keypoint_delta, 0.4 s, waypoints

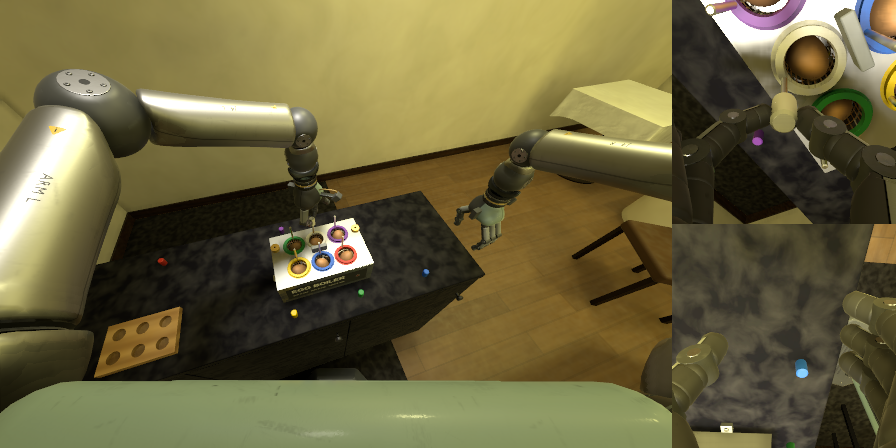R 428 584 425, 1 100 0, 42 -1 -91, 77, tips 0 -49 145, 23 47 147, 0 46 147, -23 47 146. L -77 540 447, 1 100 1, -32 2 -95, 13, tips 0 16 144, 23 -84 143, 0 -14 146, -23 -81 144. Base. Head 0 52. Camera 1613, 0 79 62, 100 0 0

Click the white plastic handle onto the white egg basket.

R500500500498500503502500495t500499500i500500500m500501500r500500500 L500514499504499511496500487t500467480i500494496m500546465r500503501 B500500500 E500500
